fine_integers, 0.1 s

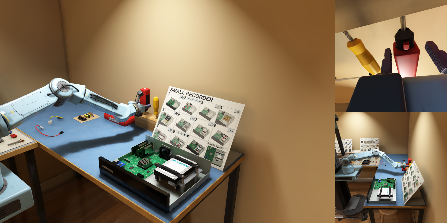R 912 33 134, 100 -1 -6, 1 100 0, 66. Base. Camera -118 -935 656, 72 58 -37, 63 -78 2
91206,3302,13402,69,16342,-80,6622,0,0,0

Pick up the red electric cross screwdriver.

91744,3648,13402,60,16339,-60,6622,-4,-3,0
